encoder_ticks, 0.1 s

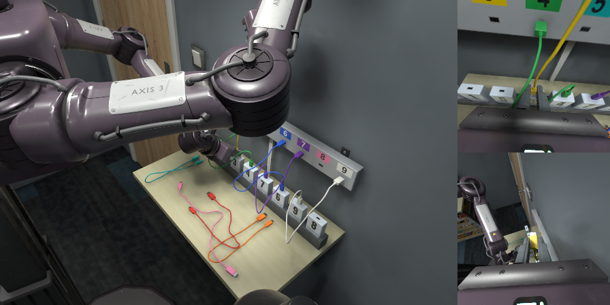R joints 98 29 -74 77 -71 28 63, 573 20 500, 4 72 -70, 100 -6 0, 15. L joints 63 25 -107 92 -21 -73 -48, 557 73 115, 78 16 -61, 21 -98 0, 11. Torso joints 948. Base. Camera 154 -659 796, 35 69 -63, 89 -46 0
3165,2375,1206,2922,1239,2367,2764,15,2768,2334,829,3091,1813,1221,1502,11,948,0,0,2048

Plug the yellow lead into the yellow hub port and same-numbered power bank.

3167,2373,1205,2918,1238,2369,2763,0,2765,2330,824,3080,1816,1233,1502,0,947,0,0,2048
